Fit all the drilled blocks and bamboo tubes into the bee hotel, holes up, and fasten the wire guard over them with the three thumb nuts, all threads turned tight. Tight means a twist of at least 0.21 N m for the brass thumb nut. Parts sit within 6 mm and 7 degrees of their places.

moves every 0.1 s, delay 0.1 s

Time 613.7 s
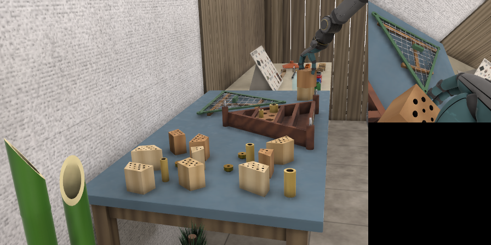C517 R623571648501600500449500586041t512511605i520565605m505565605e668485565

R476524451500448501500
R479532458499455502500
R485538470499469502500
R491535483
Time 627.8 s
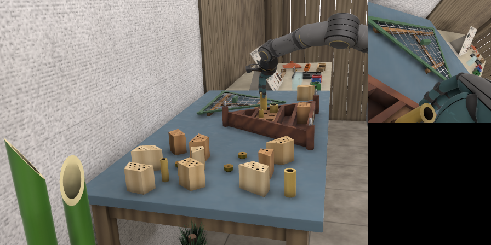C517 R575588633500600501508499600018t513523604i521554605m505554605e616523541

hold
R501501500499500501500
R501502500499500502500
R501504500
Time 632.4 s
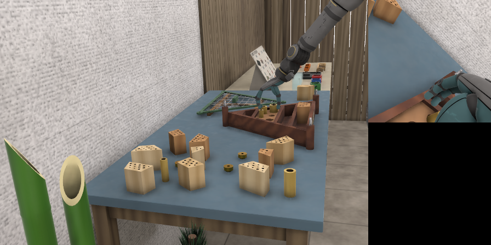C517 R575592601501600499407501536056t512505605i520573606m505573605e649491567

R496497448499441501500
R496498447499441501500
R497499447499441501500
R498500447499441501500
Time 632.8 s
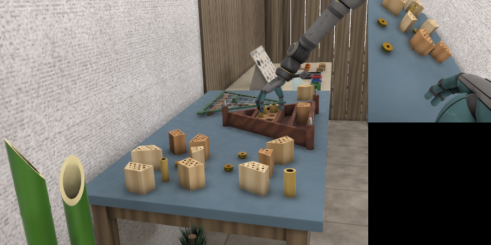C517 R574591587501600500401501483056t512505605i520573606m505573605e652491572

R498500447498440500500
R498500447499440500500
R498500447499441499500
R499500447499441500500
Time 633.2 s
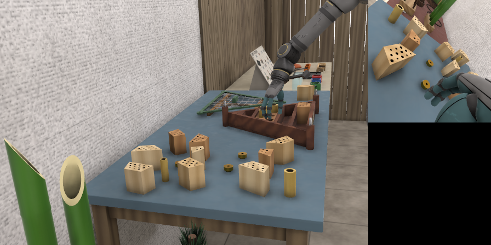C517 R573591570500600500431500428056t512505605i520573606m505573605e648494576

R499500448499441500500
R499500448500441500500
R498501448500441500500
R499503448500442500500
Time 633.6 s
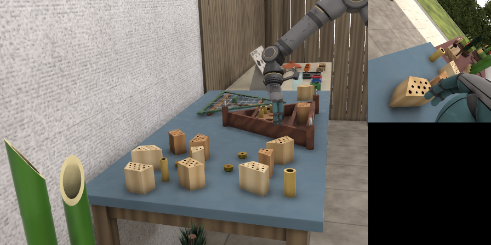C517 R572591554500600500487500401056t512505605i520573606m505573605e639500576

R499506449500443500500
R499511457500451500500
R499518470500465500500
R500520483500479500500
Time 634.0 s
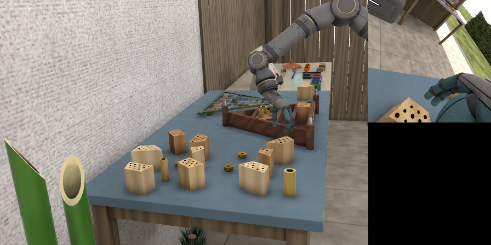C517 R572594538500600500547500412056t512505605i520573606m505573605e625512571

R500515493
hold
hold
hold
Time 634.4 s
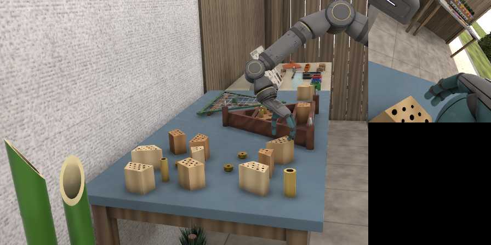C517 R572598536500600500555500417056t512505605i520573606m505573605e623515569

hold
R500505501
R500511500
R500517500
R500518500
R501514501
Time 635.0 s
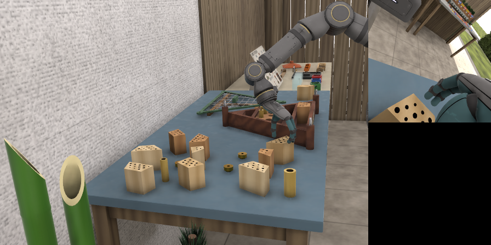C517 R571601536500600500555500416056t512505605i520573606m505573605e622516569

R500508501
hold
hold
hold
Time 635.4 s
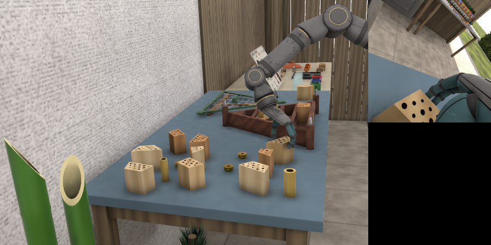C517 R571604536500600500555500416056t512505605i520573606m505573605e621518570

hold
Rt500505500i500497500m500495500
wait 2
Rt500504500i500496500m500495500
Rt500504500m500495500
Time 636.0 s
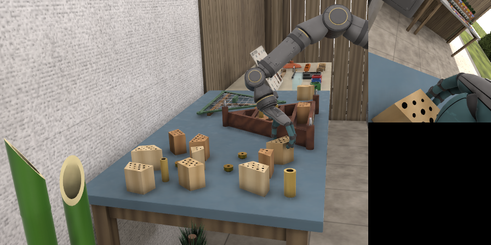C517 R571604536500600500555500416048t513509605i520571606m505569605e621518570

Rt500504500i500496500
Rt500504500i500495500m501495500
Rt500499500i500494500m501500500
Ri500494500
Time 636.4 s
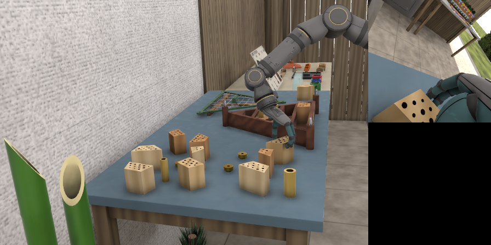C517 R571604536500600500555500416040t513512605i520566606m505565605e621518570

Rt500504499i500498499m500498499
Rt501515498i499495499m499493499
Rt502523496i499492498m499490498
R501493501t502523495i499490498m499490497
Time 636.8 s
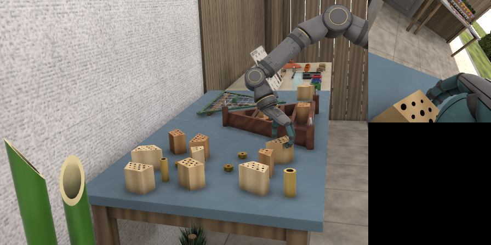C517 R571604536500600500555500416039t513512604i520564605m506564605e621518570

R501481500t502523495i499488498m500489497
R501462503500504500500m500488497
R502443507500511500500
R506435521500523500500t501523495e536456504
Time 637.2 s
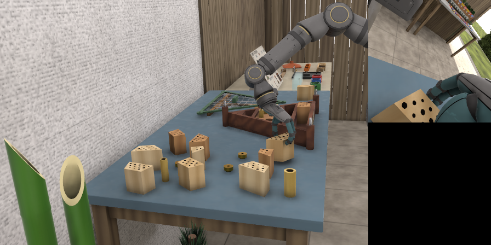C517 R571598536500600500553500415037t513513605i520563605m505563605e624513570

R513440541499535500500
R519454561499546499500
R524469575499552499500
R526482583500554499500
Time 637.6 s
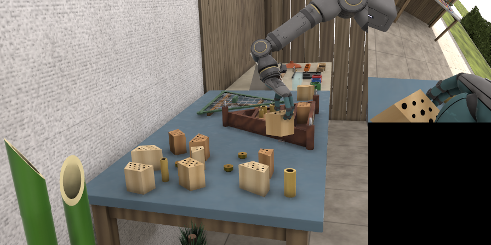C517 R574582545499600500527500404037t513513605i520563606m505563605e635502572

R526490586500555499500
R527495587500555500500
R526497587500555500500
R527499587501555500500
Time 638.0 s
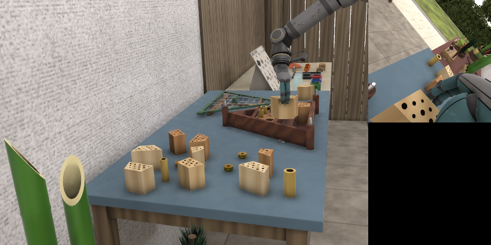C517 R582577571500600500470500405037t512513605i520563606m505563605e651492574

R527499587501555499500
R527500587501555499500
R527500587500555500500
R527500587500555500500
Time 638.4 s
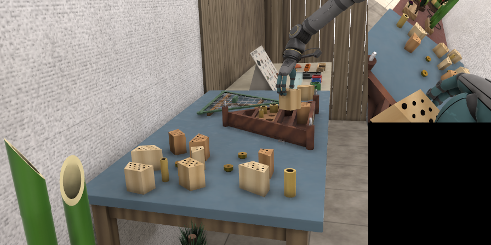C517 R590577597500600500422500438037t512513605i520563606m505563605e660489574

R527500587500555500500
R526503586501555500500
R526508584501554500500
R521516570501546500500
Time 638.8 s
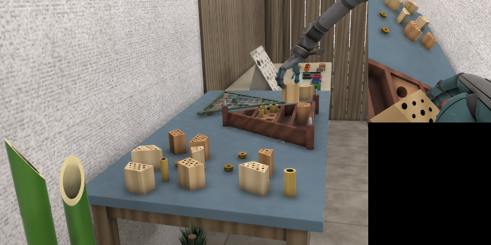C517 R598578624500600499400500491037t512513605i520563606m505563605e663489576

R515525548501532500500
R508527525501518500500
hold
R500510503
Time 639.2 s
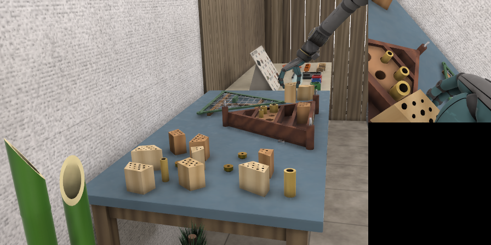C517 R604585642500600500406500533037t512513605i520563606m505563605e662492582

hold
hold
hold
hold
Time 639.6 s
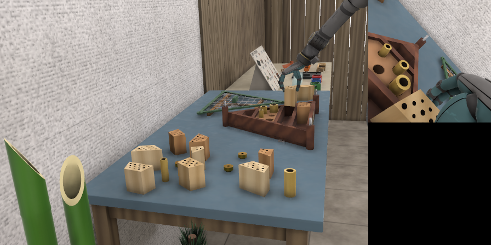C517 R604586642500600500406500534037t512513605i520563606m505563605e662493582

hold
hold
R499499500
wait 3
R499500500
R497501499
R496502499501501499500
R496504499
R497506500
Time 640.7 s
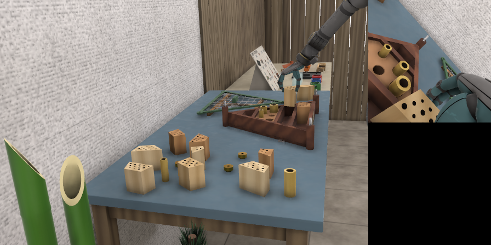C517 R603587642500600501406500534037t512513605i520563606m505563605e661493582

R499507500
R499507500
R500507500
R500507500
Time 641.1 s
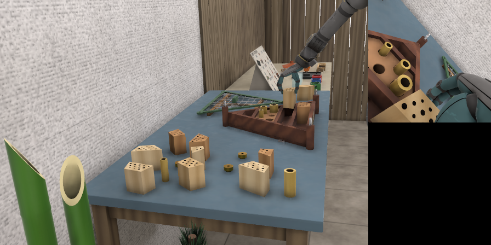C517 R603589642501600501406501535037t512513605i520563606m505563605e661493583

R500507500
R500507500
R500507500
R500507500
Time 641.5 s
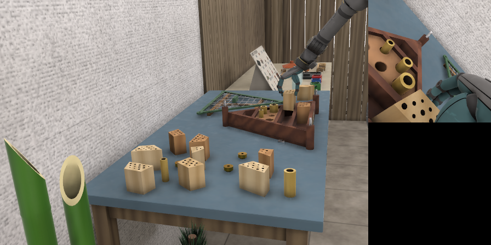C517 R603591642501600501406501535037t512513605i520563606m505563605e661494585

R500507500
R500507500
R500507500
R500507500
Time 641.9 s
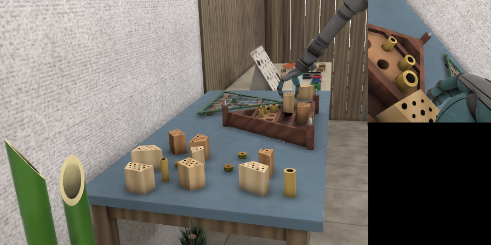C517 R603593642501600501406501535037t512513605i520563606m505563605e661495586

R500507500
R499507500
R499507500
R500507500
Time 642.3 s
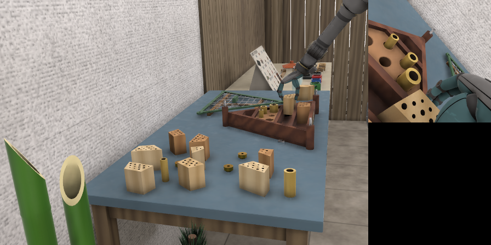C517 R603596642501600501406501535037t512513605i520563606m505563605e661496587

R500507500
R500507500
R500507500
R500507500
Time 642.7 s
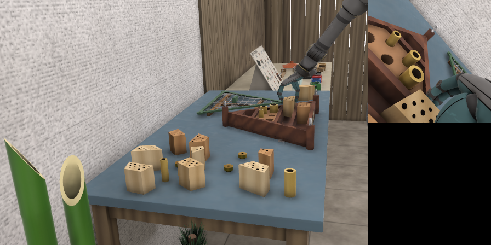C517 R603598642501600501406501535037t512513605i520563606m505563605e661497589

R500507500
R500507500
R500507500
R500507500
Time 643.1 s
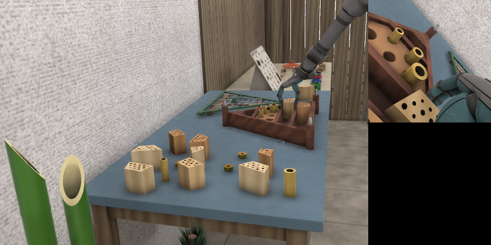C517 R603600642501600501406500535037t512513605i520563606m505563605e661498590

hold
hold
Rt503523495i498489498m500488496
hold
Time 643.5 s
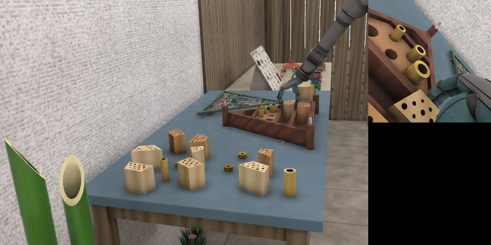C517 R603602642501600501406500535037t512513605i520563605m506563605e661499591

hold
R500500500t501512498i500494499m500494498
R500498500t499500500i501500500m499500500
R500497500t500499500i500501500m500501500
R500495500t500499500i500502500m500502500
R499486498t500498500i500502500m500502500
R497477493500498500500t500499500i500501500m500501500
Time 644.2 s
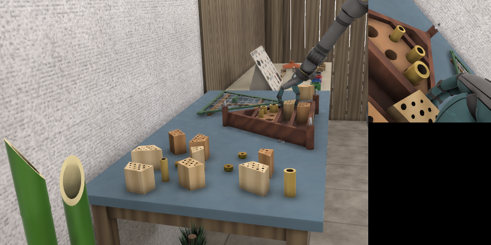C517 R603601642501600501406501535042t512511605i520565606m506566605e661499591

R488474475500494500500t500494500i500506500m500506500
R480478454500490500500t500494500i500508500m500507500
R472486436500486500500
R468493426500484500500
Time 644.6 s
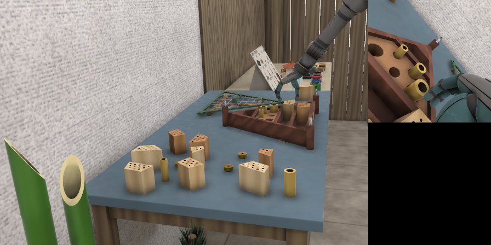C517 R599594634501600501404500529053t512506605i520572606m506571605e661495585

R467498421500483500500
R466500419499483500500t501500500
R467500419499483500500
R467500419499483500500
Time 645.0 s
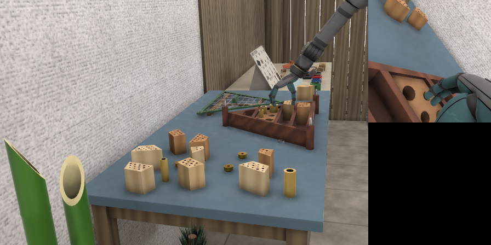C517 R589593610500600502401500512056t512505605i520574606m506573605e660491578

R467499419499483500500
R467500419499483500500
R467500419499483500500
R468500419499483500500
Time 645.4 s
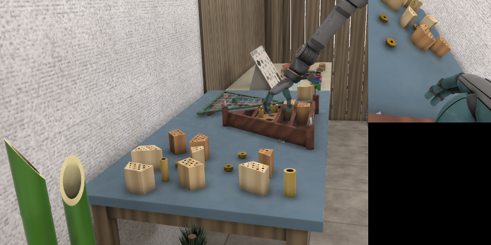C517 R578593582500600501400501492056t513505605i520574606m506573605e656490572

R468499419500483500500
R468499419500483501500
R468499419500483501500
R469499419499483501500
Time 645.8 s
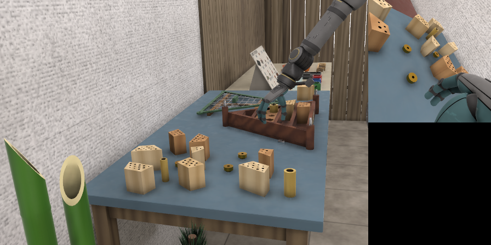C517 R569593561500600501403501476056t513505605i520574606m506573605e650491567

R469499418499483500500
R470499417499483500500
R470499417499483500500
R471499417499483500500
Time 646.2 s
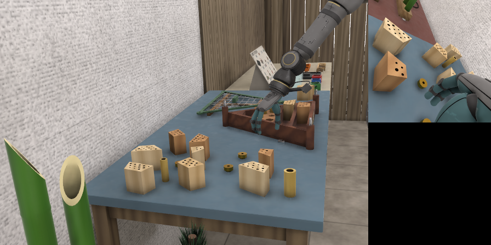C517 R559593536500600501409500459056t513505605i520574606m506573605e641494559

R471499417500484500500
R471500418500484500500e475525455
R472501419500484501500e476530456
R473503423499484501500e476534459
